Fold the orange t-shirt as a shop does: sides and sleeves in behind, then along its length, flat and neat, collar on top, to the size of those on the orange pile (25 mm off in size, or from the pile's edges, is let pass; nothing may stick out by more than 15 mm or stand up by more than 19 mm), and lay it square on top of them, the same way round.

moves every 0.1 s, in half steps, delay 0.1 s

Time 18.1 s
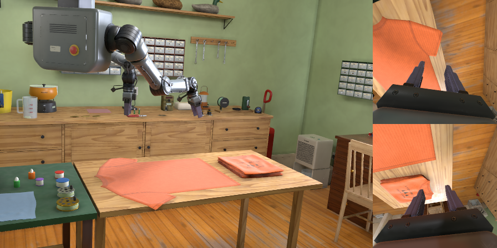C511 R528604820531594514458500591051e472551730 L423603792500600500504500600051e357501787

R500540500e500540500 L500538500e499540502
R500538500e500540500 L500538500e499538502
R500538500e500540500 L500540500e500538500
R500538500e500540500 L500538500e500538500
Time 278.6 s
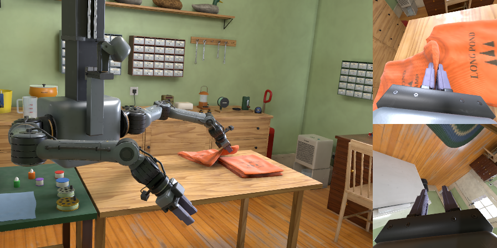C511 R515631523571570507520470593037e391580515 L582652808551566554539539416010e474587758

L520500497506500502500
L515500496506500502500
L508500499
hold
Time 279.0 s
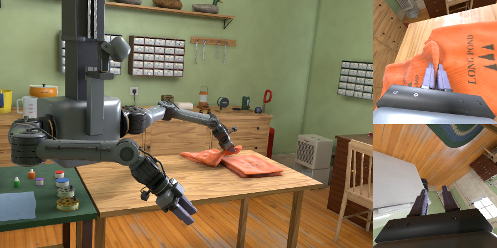C511 R515631523571570507520470593037e391580515 L586652807550565557538543418010e479587756

hold
L500500500
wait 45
L507500500502500501500
L516500499
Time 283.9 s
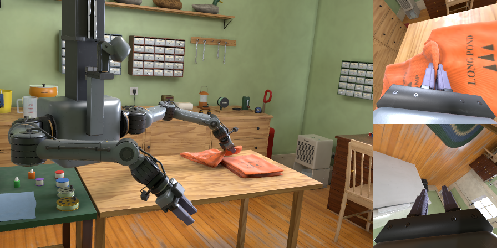C511 R515631523571570507520470593037e391580515 L587652807550565558538543418010e480587756

L521500498503502500500
L523500499
L523500502503500500500
L527502500503500500500
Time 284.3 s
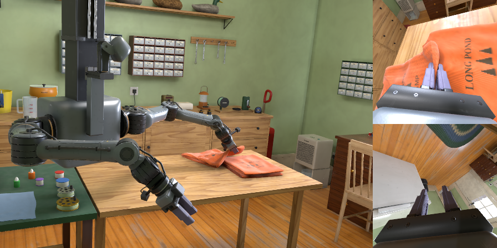C511 R515631523571570507520470593037e391580515 L591652807550564558538544419010e484587754

L530502500504502498500
L531500498506502499500
L531500498
L532500496503500500500
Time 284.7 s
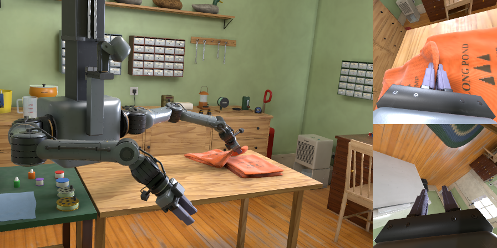C511 R515631523571570507520470593037e391580515 L597652807551562559537546420010e490588751

L532500496504502498500
L534502495
L534502495504502501500
L535500493
